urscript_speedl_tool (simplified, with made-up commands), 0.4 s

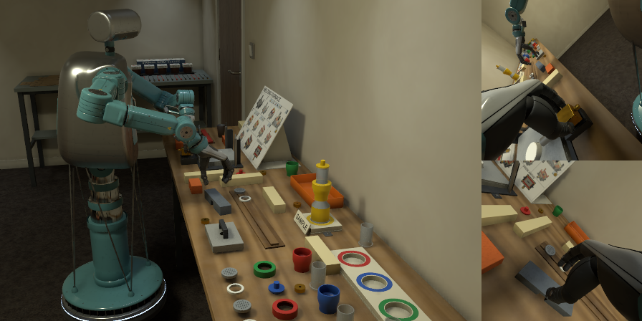R -88 611 1581, 0 100 0, 92 0 39, 49, tips 15 15 124, 21 79 125, 4 79 125. L -230 634 2005, 0 100 1, -23 -1 97, 24, tips 14 -25 124, 21 -64 125, 4 -65 125. Base. Camera 699, 0 32 95, 100 1 0

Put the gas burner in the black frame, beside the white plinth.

right: speedl(in_tool([0.007, 0.000, 0.031, 0.00, 0.00, 0.00]), a=5)
right: rq_move(110)
right: set_thumb([0.000, -0.008, 0.000])
right: set_index([-0.001, 0.005, 0.000])
right: set_middle([0.000, 0.008, 0.000])
left: speedl(in_tool([0.000, -0.001, 0.008, 0.03, -0.05, 0.01]), a=5)
left: rq_move(229)
left: set_thumb([0.000, 0.000, 0.000])
left: set_index([0.000, 0.000, 0.000])
left: set_middle([0.000, 0.000, 0.000])
set_base([0.000, 0.000, 0.000])
